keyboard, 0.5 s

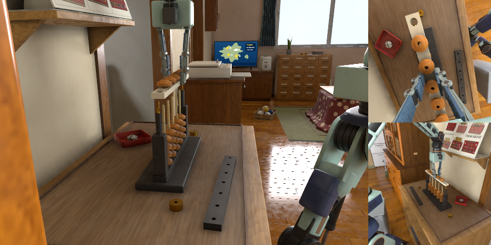R -25 97 790, 0 100 1, 99 0 -17, 27. Base. Camera 339, 0 27 96, 100 2 0

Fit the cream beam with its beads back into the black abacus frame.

> a3 f3 w1 x7
